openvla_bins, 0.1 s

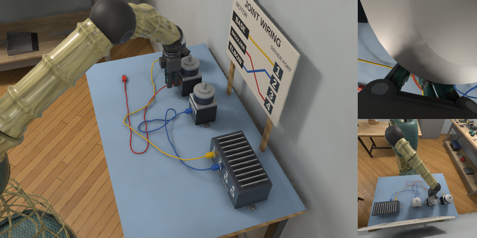R -29 -158 1553, -1 66 75, 31 71 -63, 17. Camera 1113, 1 -67 -74

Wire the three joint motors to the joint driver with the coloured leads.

128 128 128 128 128 128 77
